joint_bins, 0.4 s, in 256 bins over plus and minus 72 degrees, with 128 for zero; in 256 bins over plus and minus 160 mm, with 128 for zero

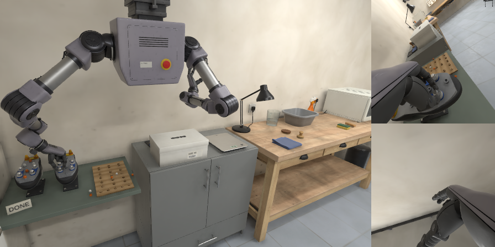R joints -46 18 140 42 64 -152, 236 -423 664, 2 -73 68, 82 40 41, 96, tips 15 -12 123, 26 105 124, 5 106 125, -16 106 122, -40 102 103. L joints -32 50 94 91 -58 -100, 191 438 190, 1 1 -100, -17 98 0, 3, tips 15 -33 124, 21 -58 125, 5 -45 63, -12 -43 56, -28 -40 51. Torso joints 755. Base. Camera -971 302 813, 83 -43 -34, -45 -89 3

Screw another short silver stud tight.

128 128 128 128 128 128 255 128 128 128 128 128 128 128 128 128 128 128 128 128 128 128 151 107 123 83 66 74 0 128 128 128 128 128 128 128 128 128 128 128 128 128 128 128 128 128 128 128
